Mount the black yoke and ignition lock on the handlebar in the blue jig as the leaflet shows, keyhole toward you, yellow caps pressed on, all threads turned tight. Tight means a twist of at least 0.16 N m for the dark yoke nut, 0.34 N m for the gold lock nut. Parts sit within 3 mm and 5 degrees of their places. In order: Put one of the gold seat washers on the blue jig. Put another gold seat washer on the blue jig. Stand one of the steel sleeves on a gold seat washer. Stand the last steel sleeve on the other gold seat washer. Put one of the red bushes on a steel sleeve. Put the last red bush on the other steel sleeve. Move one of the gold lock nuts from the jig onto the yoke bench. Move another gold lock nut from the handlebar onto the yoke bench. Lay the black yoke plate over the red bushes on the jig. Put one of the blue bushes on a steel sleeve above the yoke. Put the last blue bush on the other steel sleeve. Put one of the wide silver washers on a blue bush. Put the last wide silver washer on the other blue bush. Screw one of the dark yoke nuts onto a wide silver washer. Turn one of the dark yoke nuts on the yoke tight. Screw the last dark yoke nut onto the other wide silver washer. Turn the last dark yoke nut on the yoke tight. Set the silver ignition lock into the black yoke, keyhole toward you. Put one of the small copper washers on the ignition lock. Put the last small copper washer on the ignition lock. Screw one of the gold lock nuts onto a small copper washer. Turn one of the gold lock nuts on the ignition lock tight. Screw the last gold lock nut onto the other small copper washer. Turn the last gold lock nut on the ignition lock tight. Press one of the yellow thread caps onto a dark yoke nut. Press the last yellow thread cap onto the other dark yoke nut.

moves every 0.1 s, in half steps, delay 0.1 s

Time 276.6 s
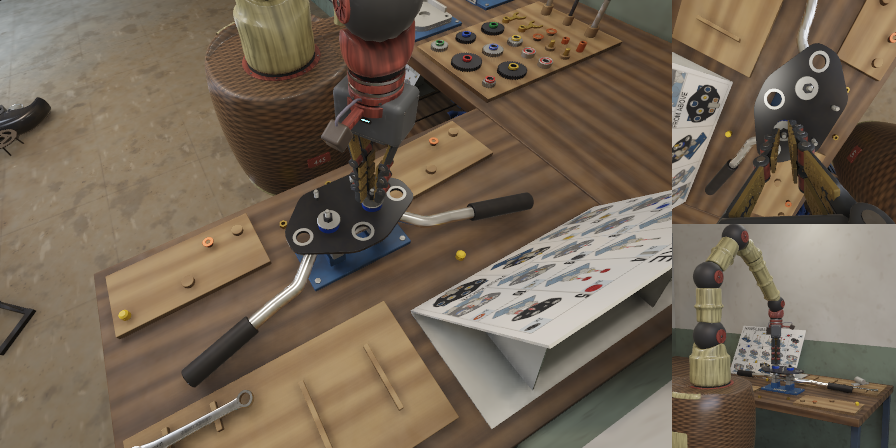C554 R509606343500600500416500554013e478466413

R498504501500514500500
R498504501500532500500
R498504501500564500500
R498506501500594500500
R498506501498610500500
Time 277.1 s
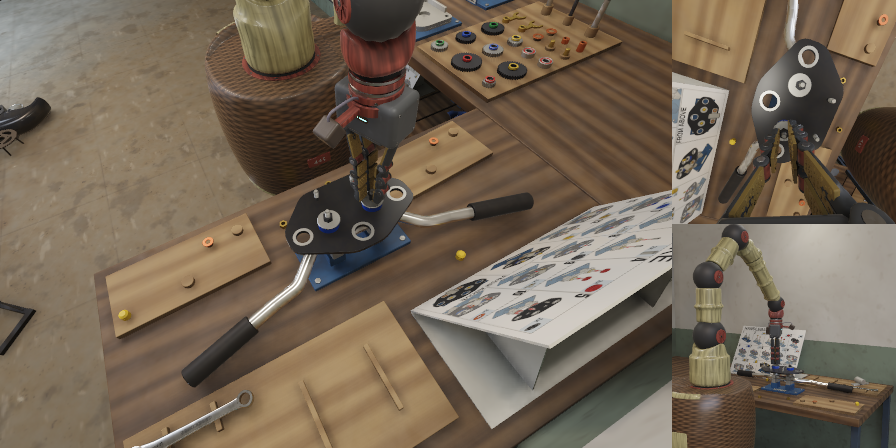C554 R509606343500600500430499571013e478466412

R498506501498614500500
R498506501500614500500
R498506501500616500500
R498504501500616500500
R498504501498614500500
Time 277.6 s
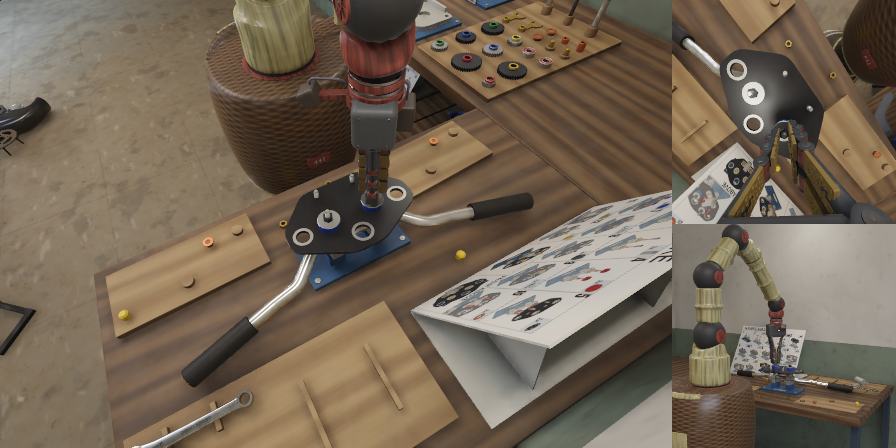C554 R509607343500600500522500598013e478467412

R498504501498614500500
R500504502498614500500
R500504502498616500500
R500504502498616500500
R500504502498614500500
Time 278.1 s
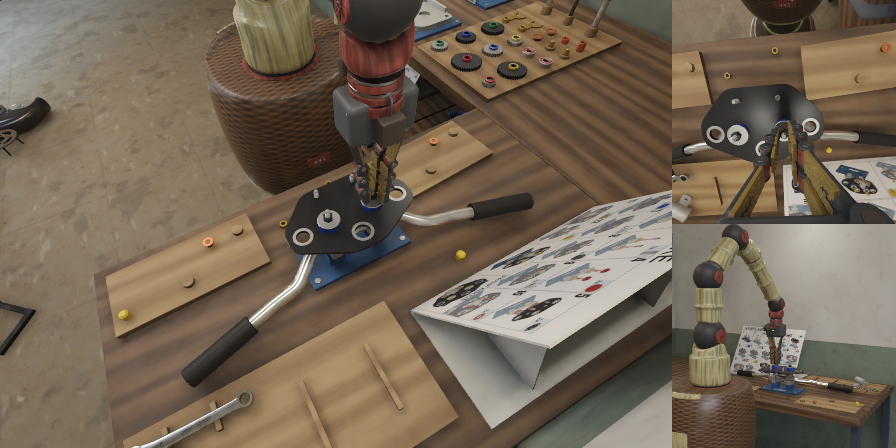C554 R509607343500600500594500533013e478466412

R500504502500614500500
R500504502500614500500
R500504502498616500500
R500504502498616500500
R500504502498614500500
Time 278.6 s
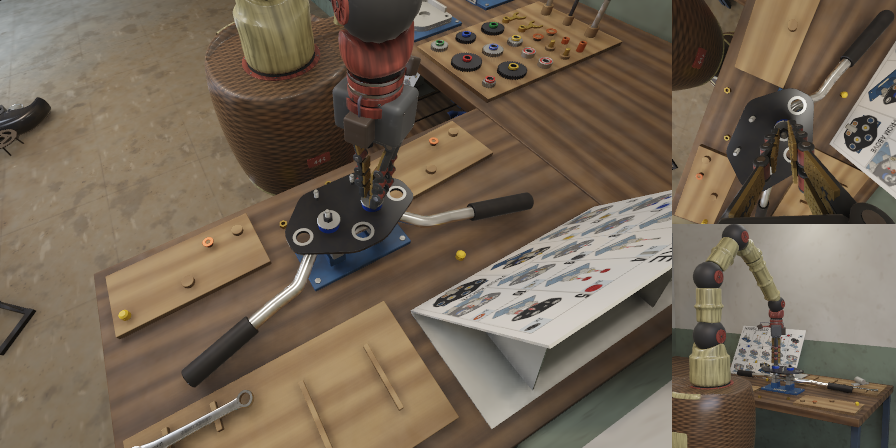C554 R509607343500600500578500438013e478466412

R500504502500614500500
R500504502500614500500
R500504500498614500500
R500504500498616500500
R500504500500616500500
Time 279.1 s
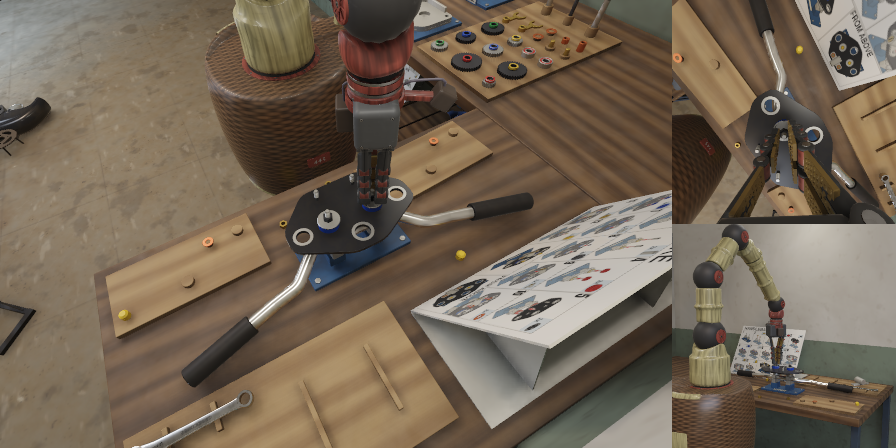C554 R509607343500600500490500401013e478466412

R500504500500608500500
R500504500500570502500
hold
hold
hold
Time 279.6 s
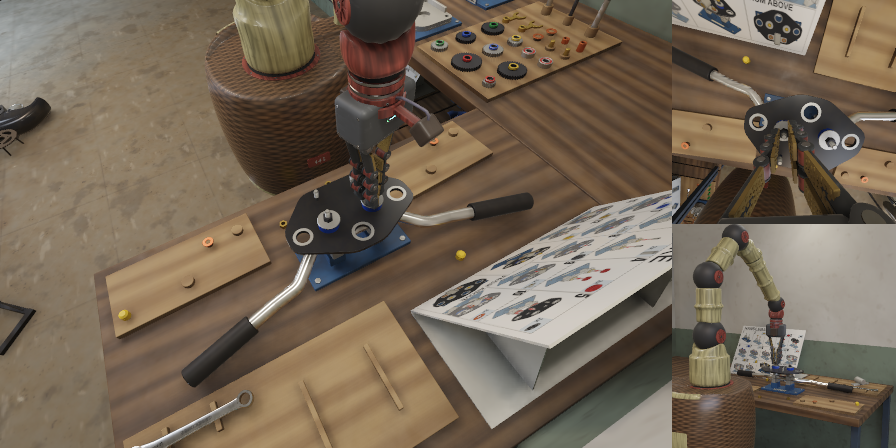C554 R509607343499600501427500432013e478467412

R498498501
hold
hold
hold
R498496501
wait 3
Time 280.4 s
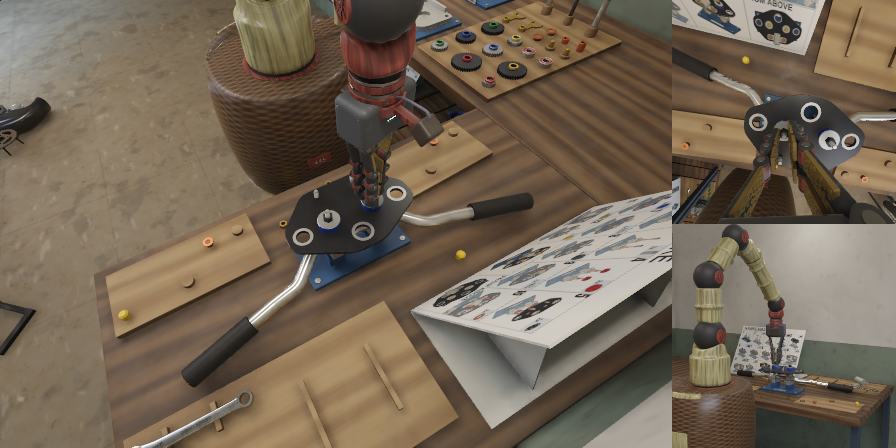C554 R509607343499600501427500432013e478466413

R498500501500500500510
R500504500498500500509
R500504500498498500500
R500504500500494498500
R500504500500486500500
R498500501500472500500
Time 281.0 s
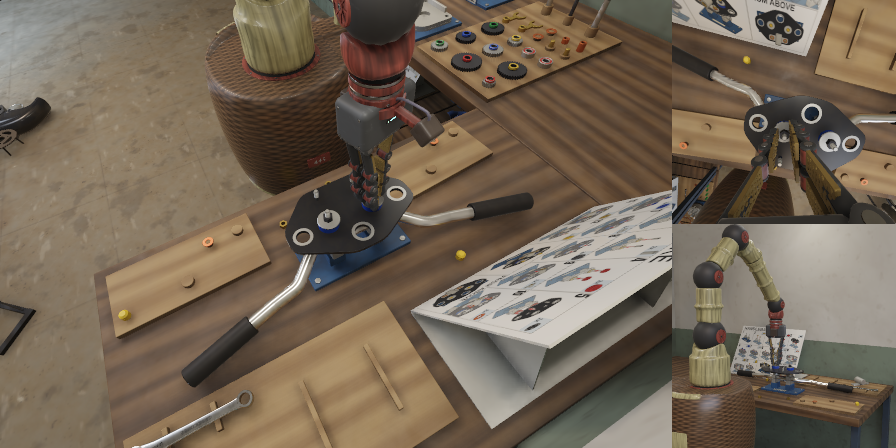C554 R509608343500600500429500430020e478467412

R497496503500440500500
R495496503500408498500
R496496501500390498500
R496498501500386500500
R498498501500386500500
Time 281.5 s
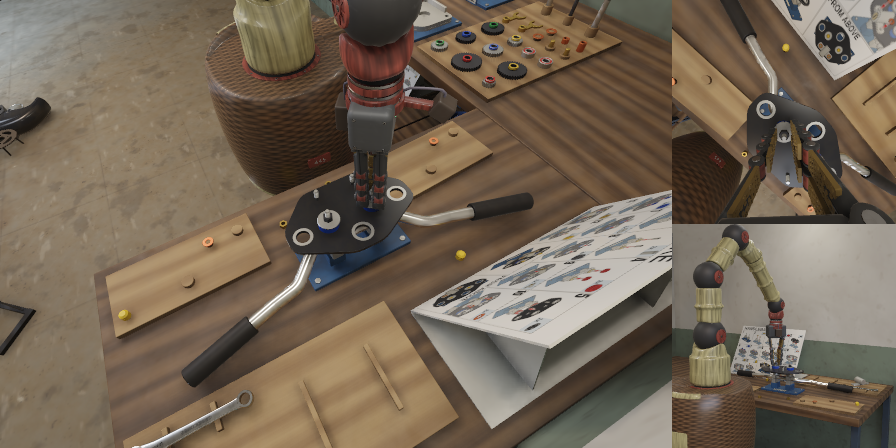C554 R509608343500600500490500401022e478467412

R500498502500386500500
R498496501500388500500
R498496501500388500500
R498496501502386500500
R498498501502386499500
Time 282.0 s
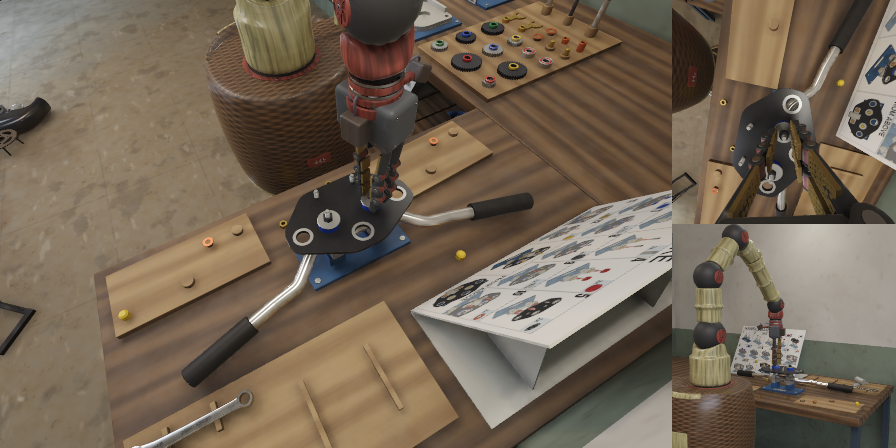C554 R509608343500600499579500438022e478467413

R498498501500386498500
R496498501500386500500
R498496501500386500500
R498496501500388500500
R498496501500388500500
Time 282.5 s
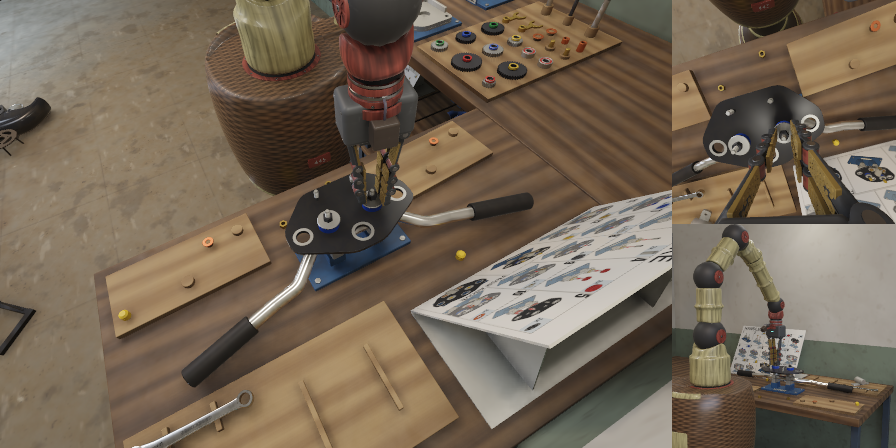C554 R509608343500600500594500535022e478467412

R498498501500386500500
R498498501500386498500
R498498501500386498500
R496496501500388500500
R498496501500386500500
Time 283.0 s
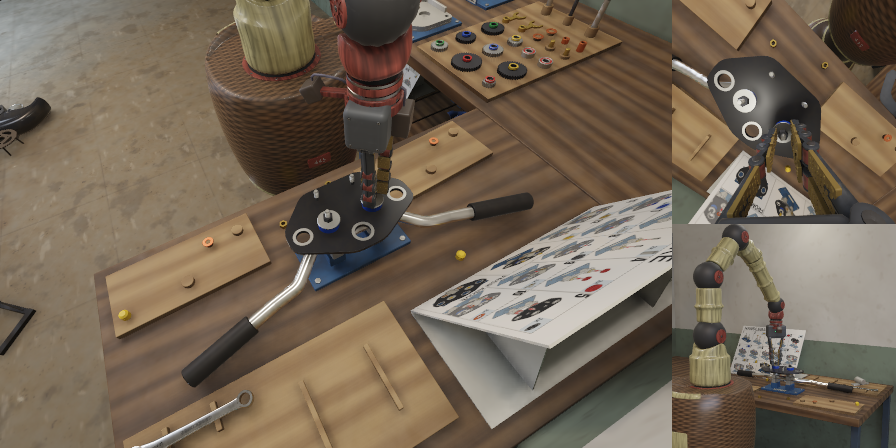C554 R509608343501600500521500598022e478466412

R498496501500386500500
R498498501500386500500
R498498501500388500500
R498498501500388500500
R498496501500386500500
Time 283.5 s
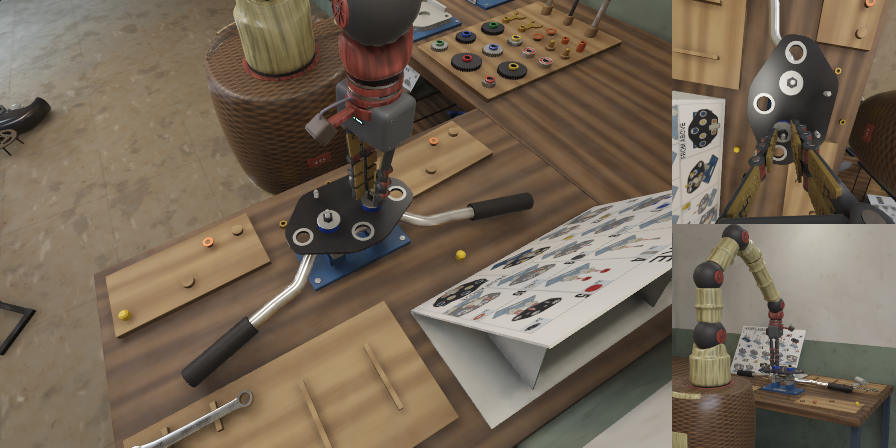C554 R509608343500600500428500570022e478467412

R498496501500394500500
R498496501500432500500
R498498501500472500500
hold
hold
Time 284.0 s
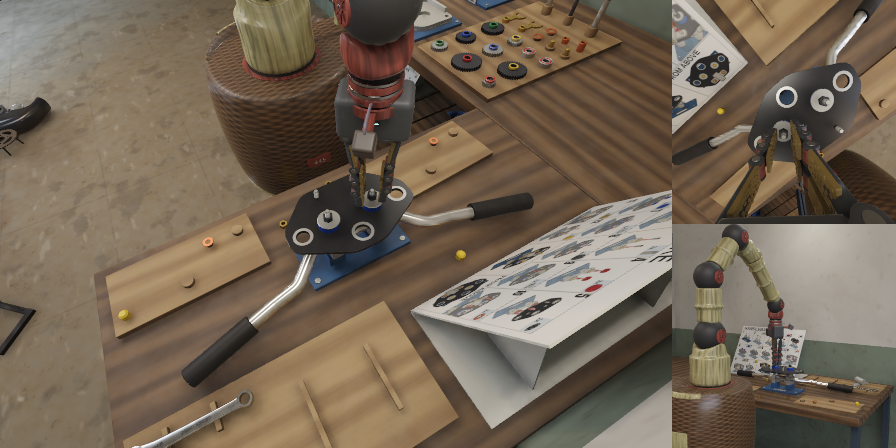C554 R509608343499600500401499515022e478466413

R498496501500502498487
R496496501500504498500
R496496501500504500500
R498498501500506500500
R500498502500514500500
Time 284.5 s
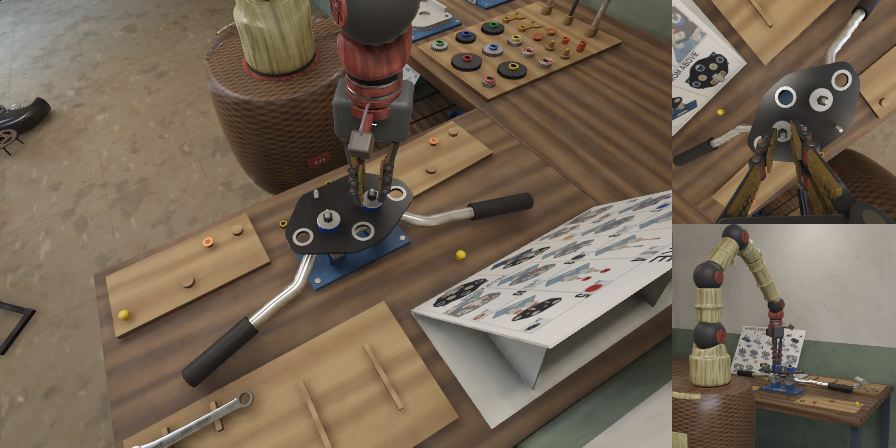C554 R509608343500600500402500518021e478466413

R498498501500528500500
R496496501500562500500
R496496501500594500500
R496496501500610500500
R493496502500614502500
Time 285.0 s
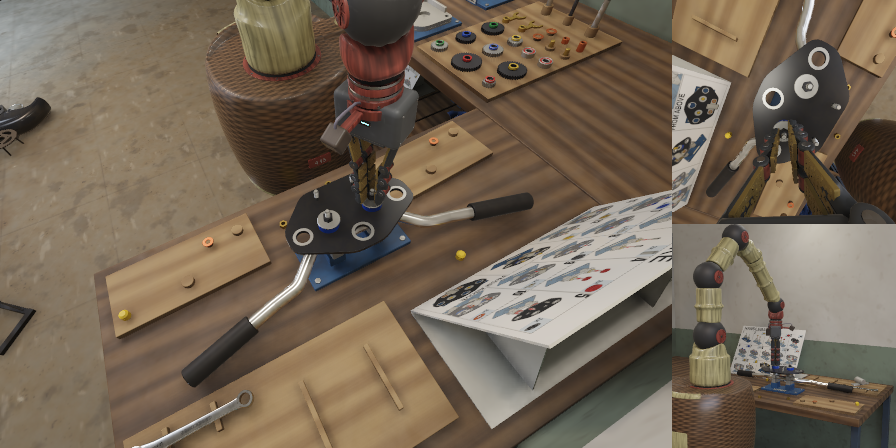C554 R509608343500600500423500564013e478466412

R493496502500614502490
R493496502500614500500
R493496504500614500500
R493496504500614502500
R493496504501614502500
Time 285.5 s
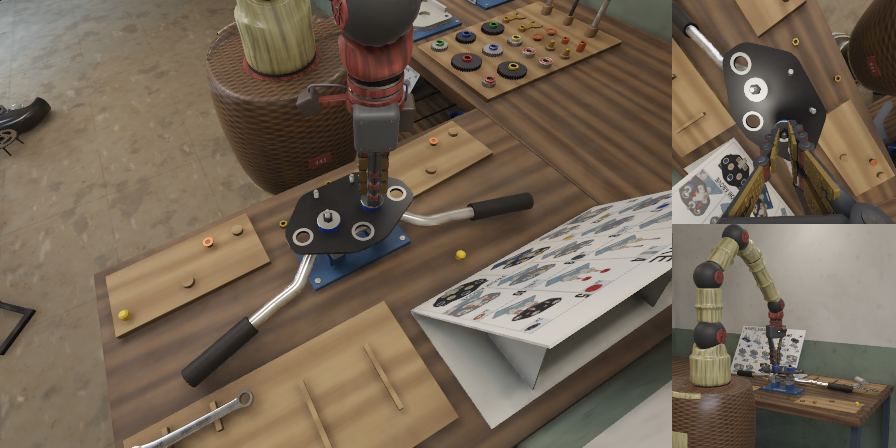C554 R510608343501600499512500599013e478466413

R492496506502614500500
R492496506502614500500
R492496506502616500500
R494496507502616500500
R494496507502614500500
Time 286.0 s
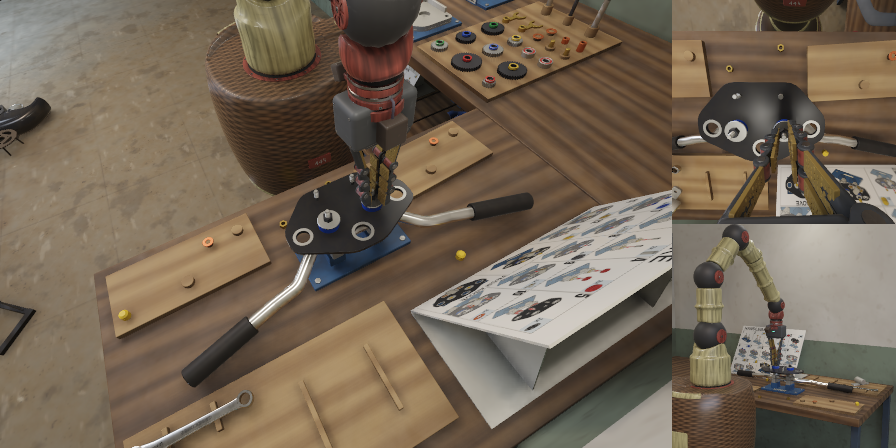C554 R509608343501600499591500542012e478466413

R494496509502614500500
R496496509502614500500
R496496507500614500500
R496496507500614500500
R498496508500614500500
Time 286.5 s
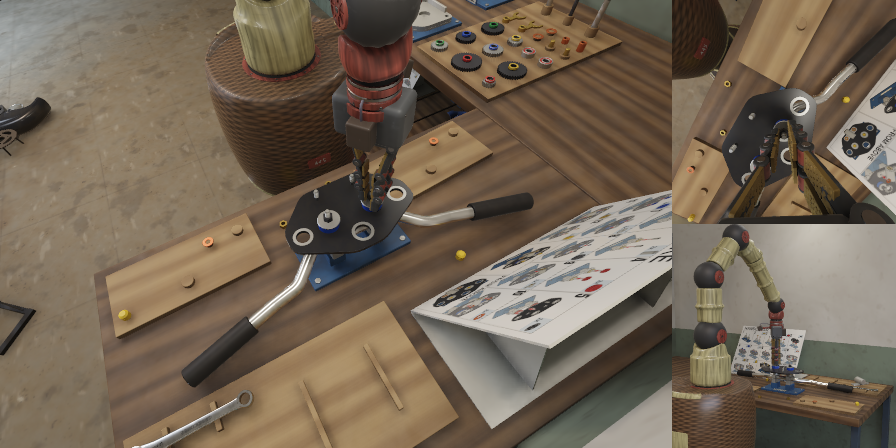C554 R509608343500600499584500446012e478466413

R498496508502614500500
R499496506500614500500
R499496506500614500500
R499496506500614498500
R499496504500614498500
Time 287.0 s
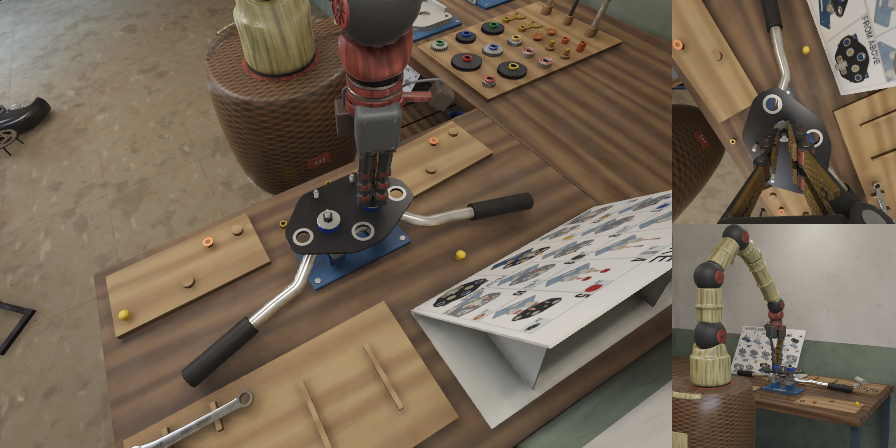C554 R509608343499600500499500400012e478466413

R499496504500614500500
R499496504500608500500
R499496504500570500500
R500496502500528500500
hold
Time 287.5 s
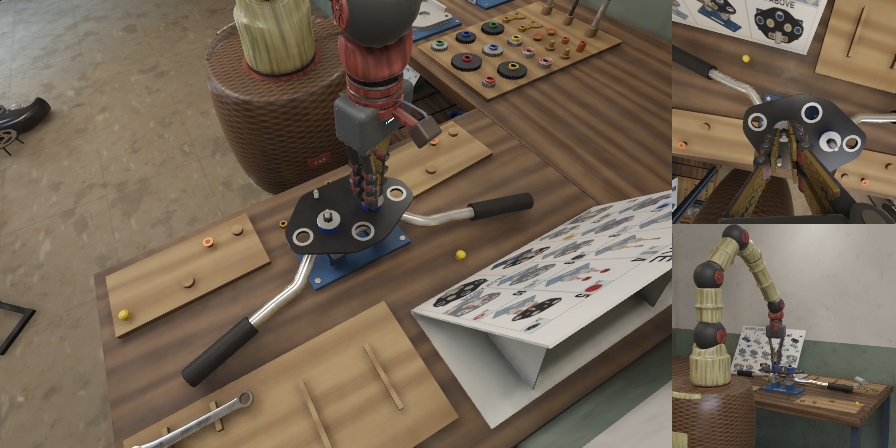C554 R509608343500600500427500432012e478467413

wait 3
R498496501500500500510
hold
R498496501500498500500
R498496501500494500500
R498496501500486500500
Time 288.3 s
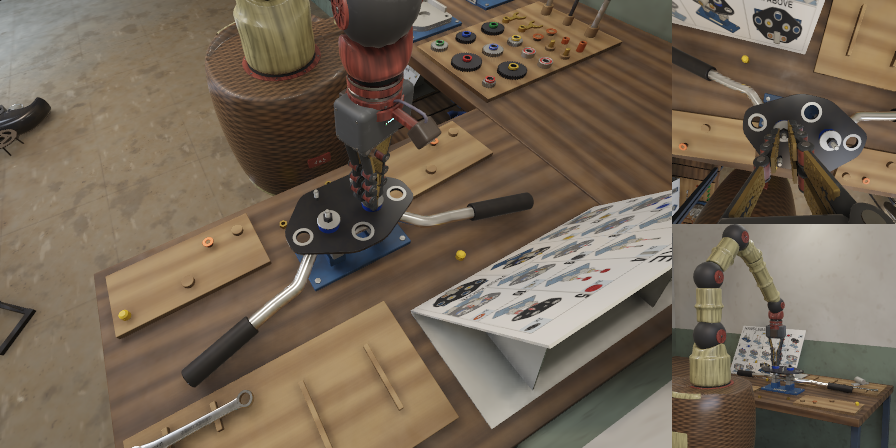C554 R509608343500600500427500431014e478467412

R498496501500472500500
R498498501500440500500
R498498501500408500500
R498498501500390498500
R498498501500386498500
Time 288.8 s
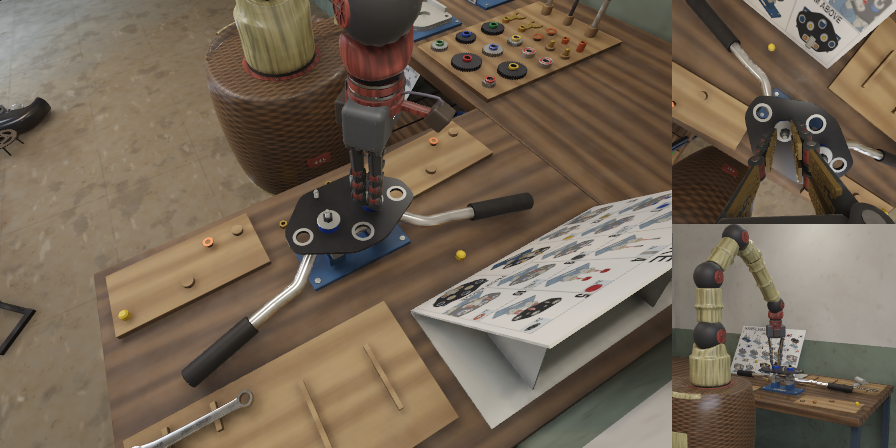C554 R509608343499600500470500405022e478467412

R498498501500386500500
R498498501500386500500
R498498501500386500500
R498498501502386500500
R498498501502388500500
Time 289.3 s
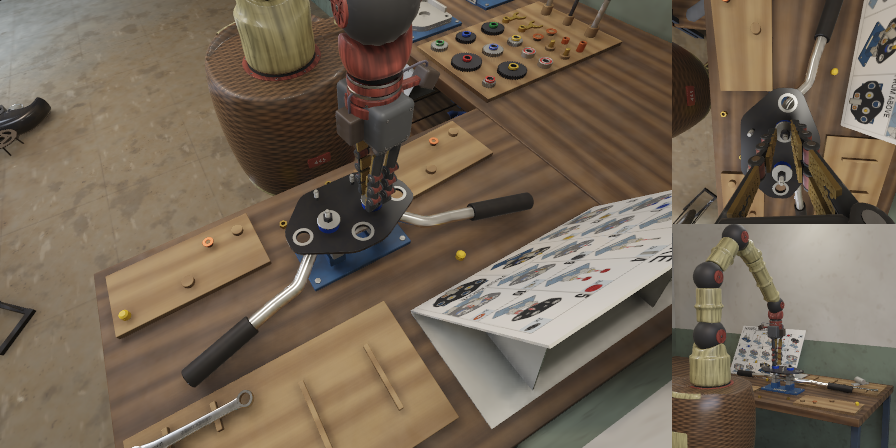C554 R509608343500600499565500424022e478466413

R498498501500388500500
R498498501500386498500
R498498501500386498500
R498498500500386500500
R498498501500386500500
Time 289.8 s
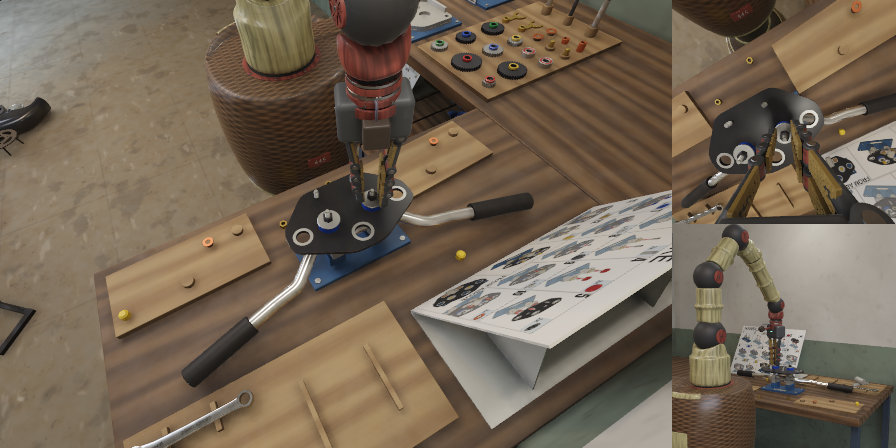C554 R509608343501600500599499514022e478466413

R498498501500386500500
R498498501500388500500
R498498501500388500500
R498498501500386500500
R498498501500386500500
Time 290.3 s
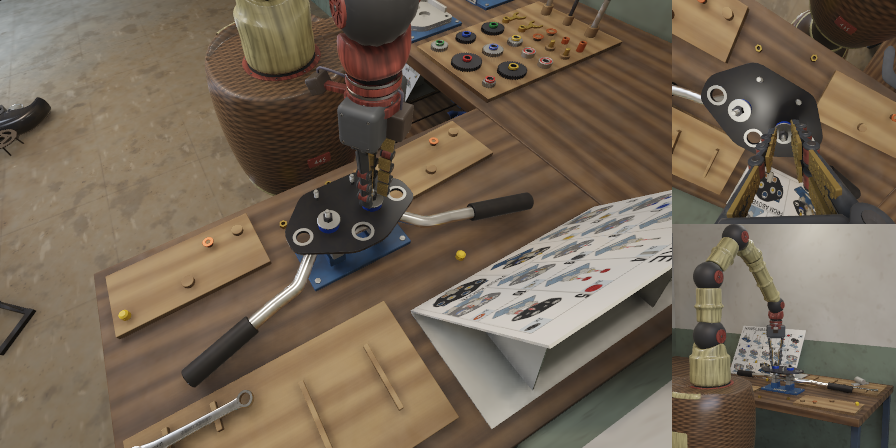C554 R509608343500600500540500591023e478466413

R500498502500386500500
R500498502502386500500
R498498501502386500500
R498498501500388500500
R498498501500388498500
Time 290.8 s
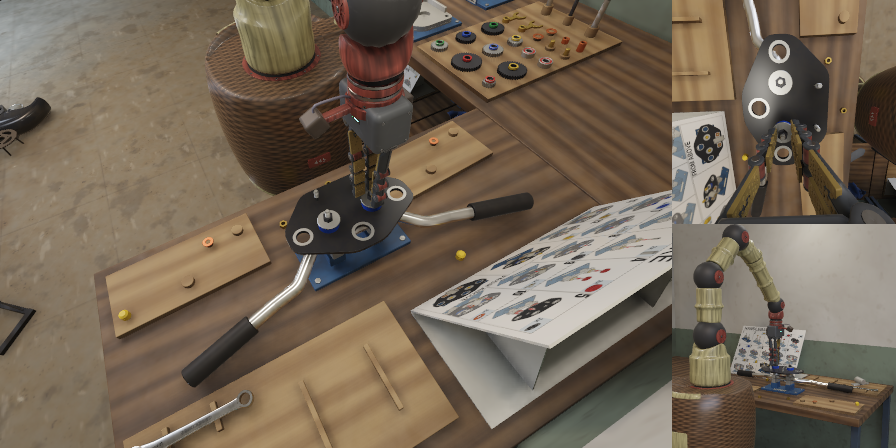C554 R509608343500600500444499583023e478467412

R498498501500386498500
R498498501500394500500
R498498501500432500500
R498498501500472500500
hold
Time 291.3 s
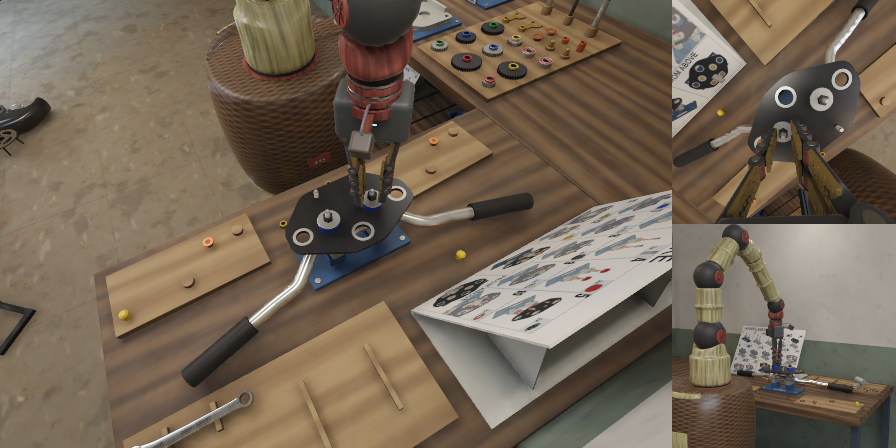C554 R509608343500600500401500517023e478466412

hold
R498498501500502500486
R498498501500504500500
R498498501500504500500
R498498501500506500500
R498498500500514500500
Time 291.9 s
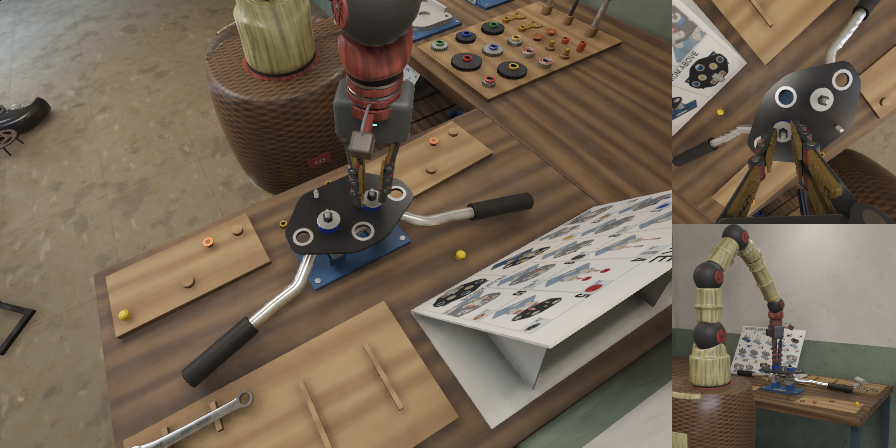C554 R509608344500600500402500518023e478466412

R498498500500528500500
R498498501500562500500
R498498501500592500500
R495496503500610500500
R495496503500614500500
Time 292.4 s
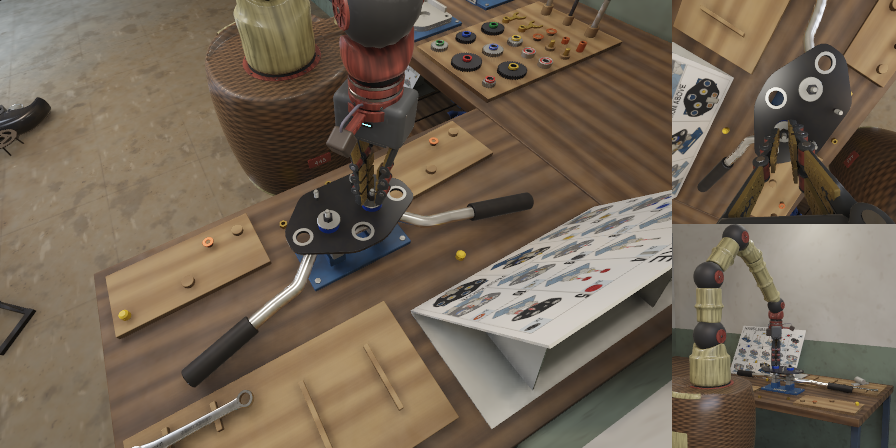C554 R509608343500600500417500556013e478467412

R495496503500614502500
R493496502500614502490
R493496504500614500500
R493496504500614500500
R493496504502614500500
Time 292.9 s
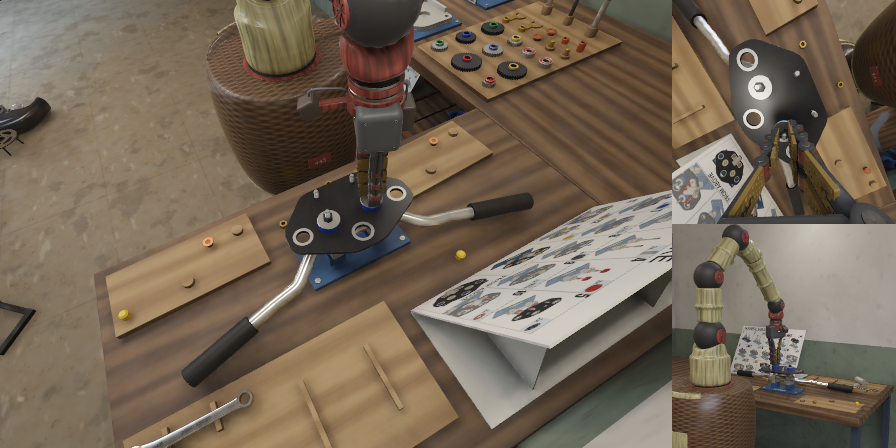C554 R509608343501600500503500600013e478466413

R495496505502614500500
R494498507501614502500
R494498507501614502500
R494498507502614500500
R494498507500616500500
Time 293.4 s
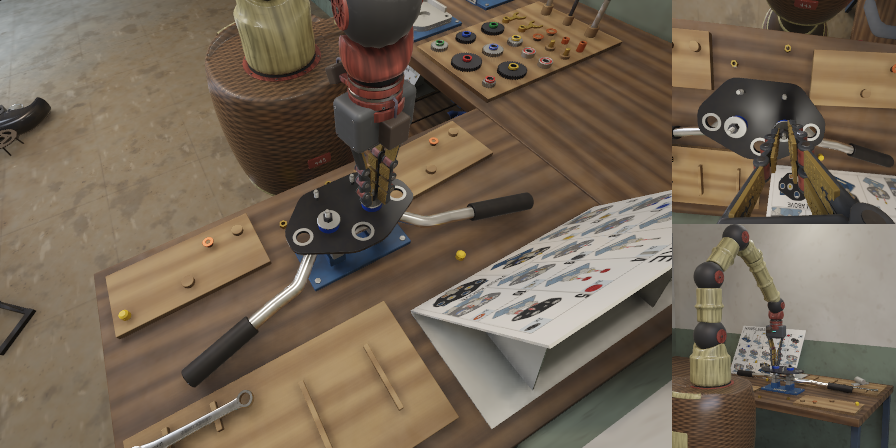C554 R509608343500600500586500551012e478466412

R494498507500614500500
R496498507502614500500
R496498507502614500500
R496498507502614500500
R497498505500614500500
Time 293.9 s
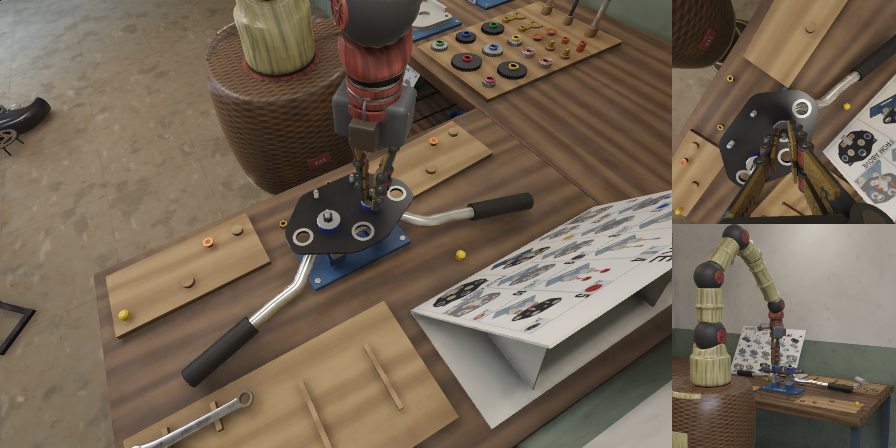C554 R509608343500600499589500454012e478466413

R497498505500614500500
R497498505500616500500
R499498506500614500500
R499498506500614500500
R499498504500614500500
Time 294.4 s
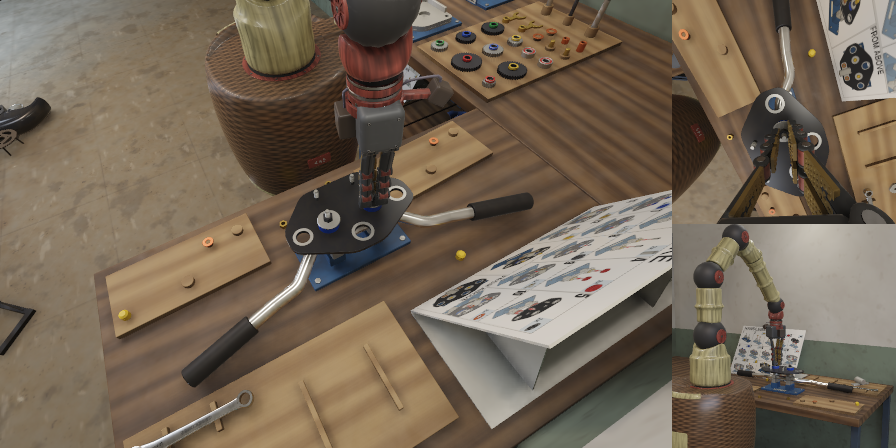C554 R509608343500600499509499400013e478466413

R497498503500614500500
R497498503500608500500
R497498503500570500500
R497498503500528500500
hold
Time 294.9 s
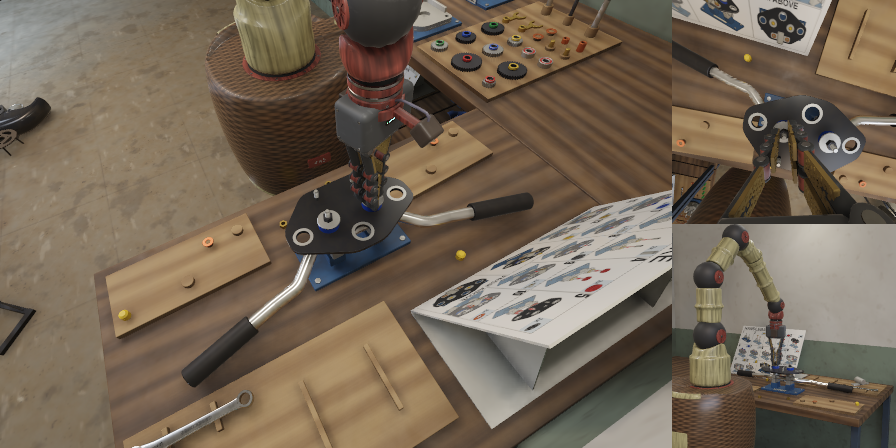C554 R509608343500600500428500431013e478467412

hold
R497498503500498500510
R497498503500498500509
R497498503500498500500
R497498503500494500500
R498500501500486500500
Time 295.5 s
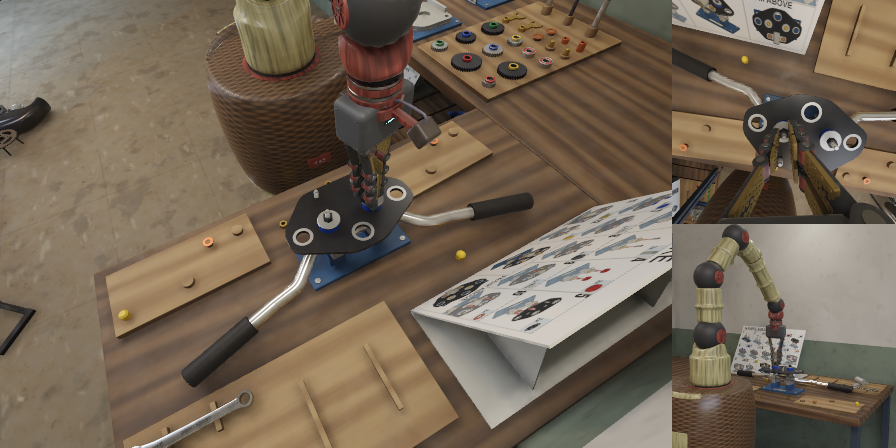C554 R509608343500600500427500432016e478466412

R498500501500472500500
R498500501500438500500
R498500501500406500500
R498500501500388500500
R498500501500386500500
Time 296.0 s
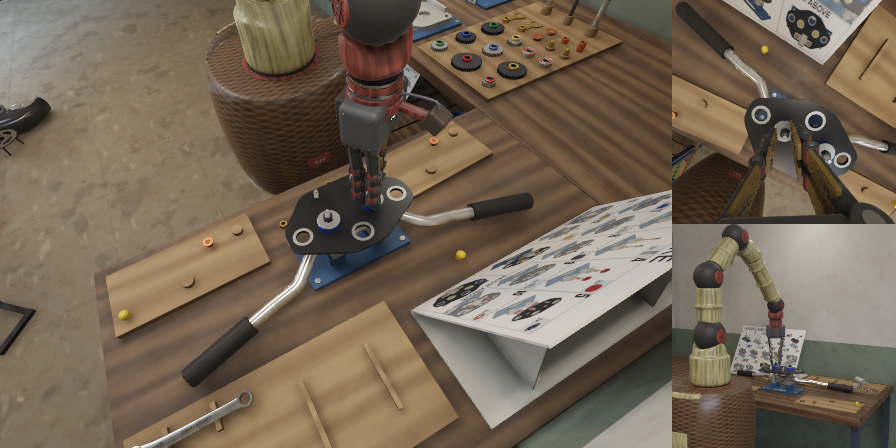C554 R509608343500600500460500408022e478466413

R498500501502386500500
R498500501502386500500
R498500500500386500500
R498500501500386498500
R498500501502386499500
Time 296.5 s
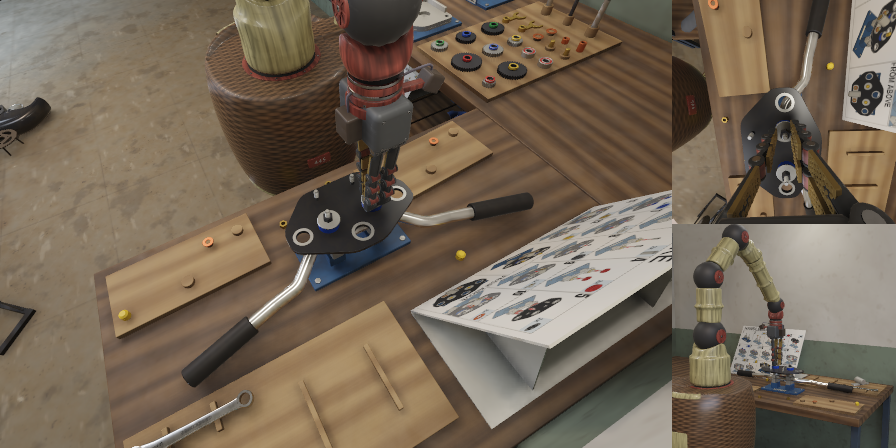C554 R509608343500600500557500418022e478466412

R498500501502388500500
R498500501500388500500
R500500502500386500500
R498500501500386500500
R498500501500386500500
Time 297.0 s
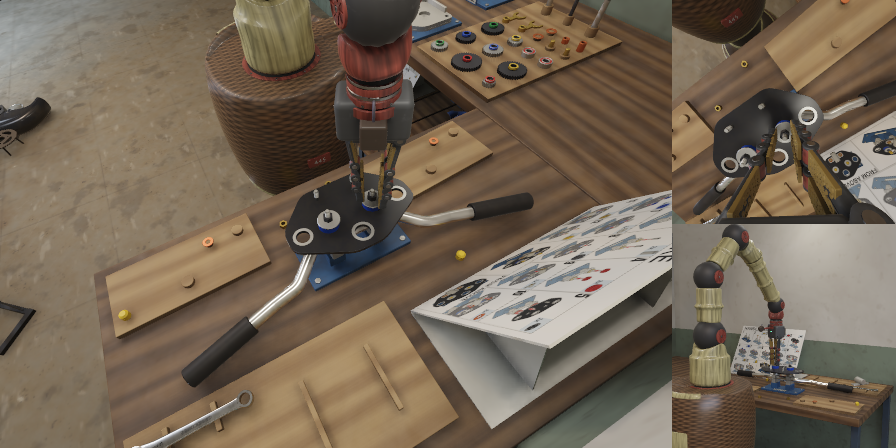C554 R509608343500600500600500504022e478466412

R498500501500386500500
R498500501500386500500
R498500501502388500500
R498500501502388500500
R498500501500386500500
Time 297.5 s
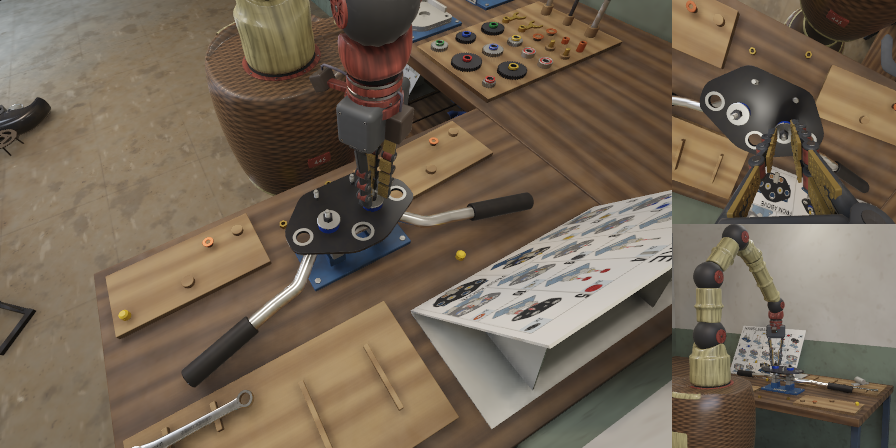C554 R509608343500600500549500587022e478467412

R498500501500386498500
R498500501500386498500
R498500500500386500500
R500500500500386500500
R500500502500386500500
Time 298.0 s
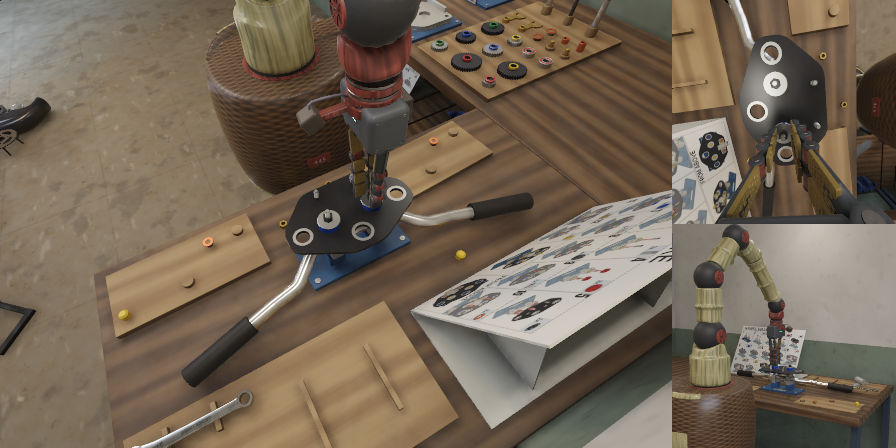C554 R509608343500600500452500588022e478467412

R498500501500388500500
R498500501500394500500
R498500501500432498500
R498500501500472500500
hold
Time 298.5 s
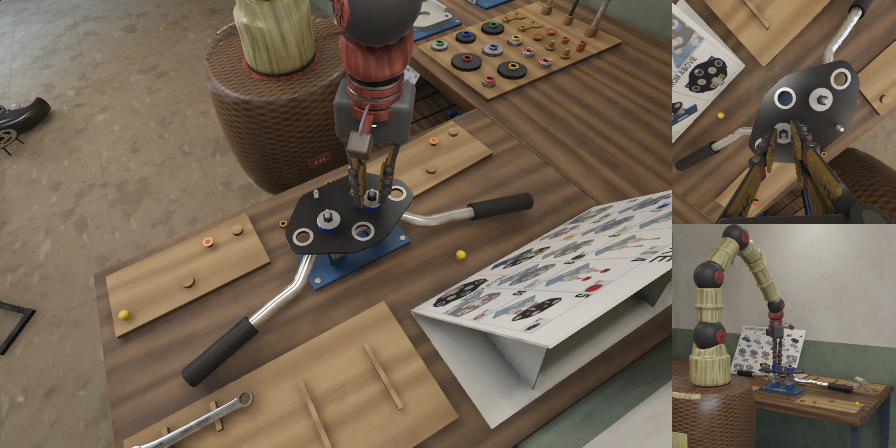C554 R509608343500600500402500518022e478467412

hold
R498500501500502500490
R498500501500504500490
R498500501500506500490
R498500501500508500500
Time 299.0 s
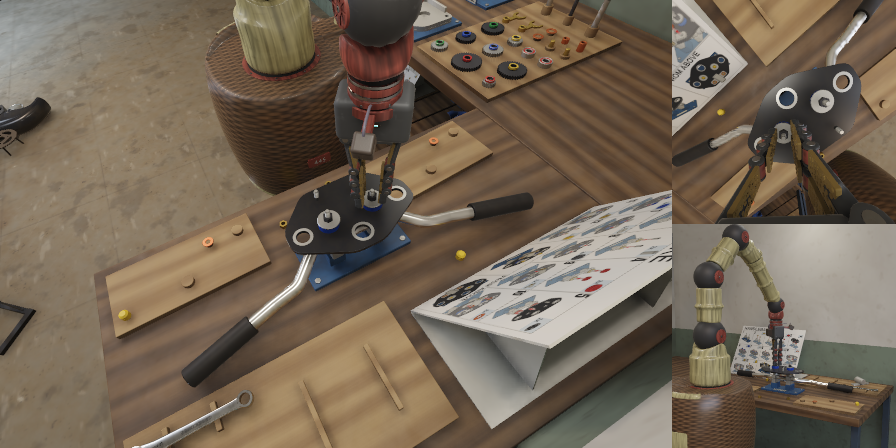C554 R509608343500600500401500517022e478467412

R498500501500516500500
R498500501500530500490
R496498501500562500500
R496498501500594500500
R496498501500612500500
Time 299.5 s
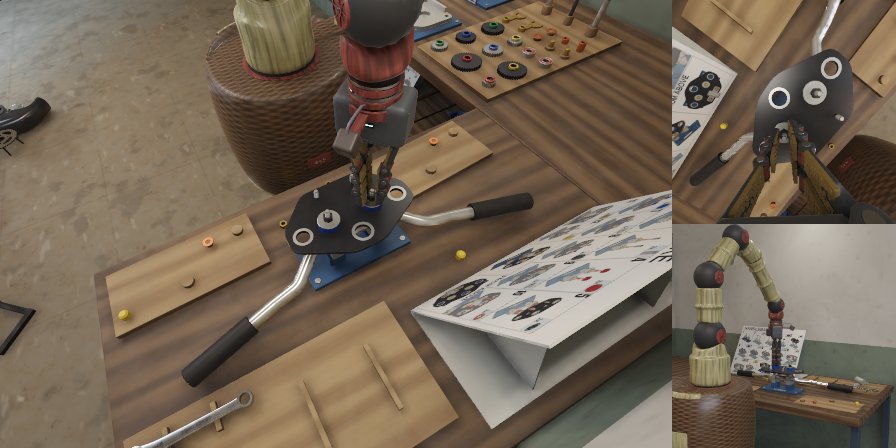C554 R509608343500600500412500547013e478467412

R496500501500616500490
R496500501500616500500
R496500501500614500500
R496500501500616500500
R495500503500616500500
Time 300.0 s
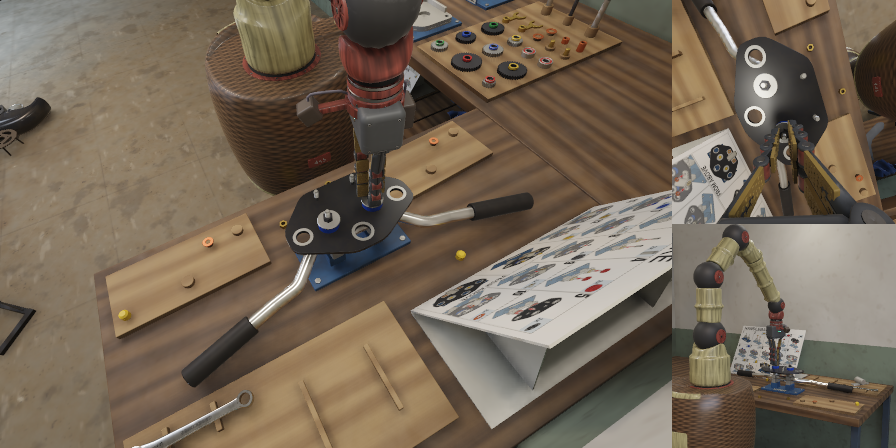C554 R509608343500600500492500600013e478467412

R495500503500616500500
R495500503500616500500
R495500503500616500500
R495500503500616500500
R495500503500616500500
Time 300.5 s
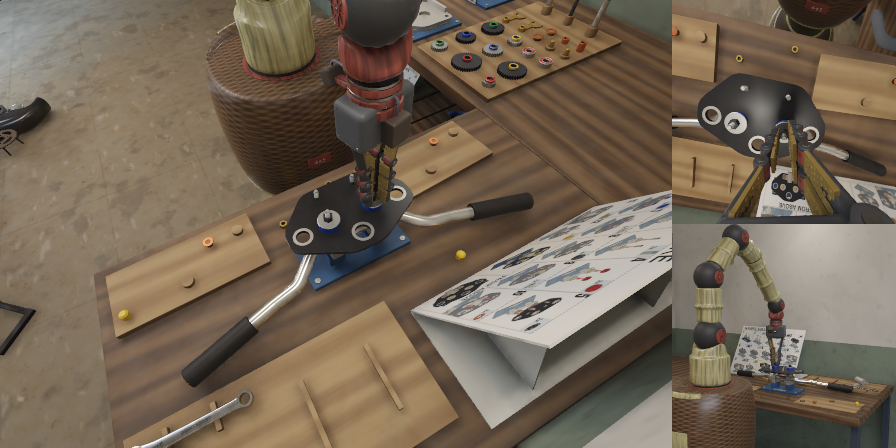C554 R509608343500600500580500560013e478466412

R495500503500616500500
R497500503500616500500
R497500503500616500500
R497500503500616500500
R497500503500616500500
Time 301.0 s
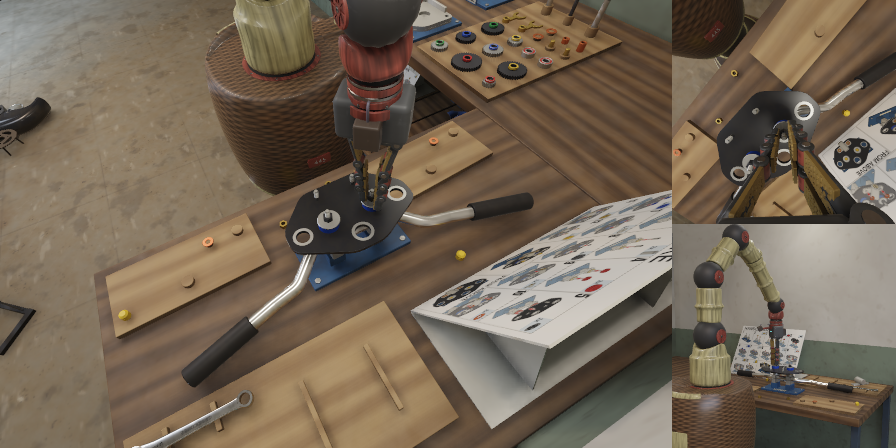C554 R509608343500600499593500464013e478466412

R497500503500616500500
R497500503500616500500
R498500501500616500500
R498500501500616500500
R498500501500616500500
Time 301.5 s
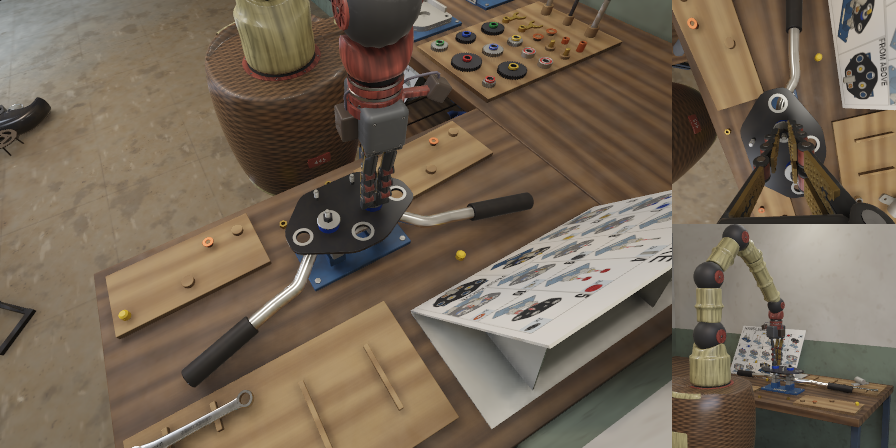C554 R509608343500600500519500402013e478467412

R498500501500616500500
R498500501500616500500
R498500501500608500500
R498500501500570500500
R498500501500530500500
